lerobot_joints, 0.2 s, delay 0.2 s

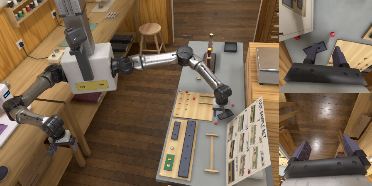R joints 98 21 -87 83 97 -97 62, 576 -71 237, 0 0 -100, 0 -100 0, 94. L joints 47 98 -69 70 103 -72 -44, 291 784 67, 0 0 -100, -27 -96 0, 46. Torso joints 236. Base. Camera 1348 426 1243, -74 -8 -66, 1 99 -12
{"right_j1.pos": 98.4, "right_j2.pos": 21.3, "right_j3.pos": -87.2, "right_j4.pos": 82.6, "right_j5.pos": 97.0, "right_j6.pos": -96.8, "right_j7.pos": 61.9, "right_grip.pos": 100, "left_j1.pos": 46.8, "left_j2.pos": 97.7, "left_j3.pos": -68.8, "left_j4.pos": 70.2, "left_j5.pos": 103.0, "left_j6.pos": -71.6, "left_j7.pos": -44.0, "left_grip.pos": 49, "t1.pos": 235.5, "forward.pos": 0.0, "left.pos": 0.0, "turn_left.pos": 0.0}

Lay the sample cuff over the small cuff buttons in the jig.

{"right_j1.pos": 98.4, "right_j2.pos": 21.3, "right_j3.pos": -87.2, "right_j4.pos": 82.6, "right_j5.pos": 97.0, "right_j6.pos": -96.7, "right_j7.pos": 61.9, "right_grip.pos": 100, "left_j1.pos": 52.7, "left_j2.pos": 98.3, "left_j3.pos": -75.6, "left_j4.pos": 66.0, "left_j5.pos": 104.5, "left_j6.pos": -71.8, "left_j7.pos": -88.1, "left_grip.pos": 49, "t1.pos": 235.8, "forward.pos": 0.0, "left.pos": 0.0, "turn_left.pos": 0.0}
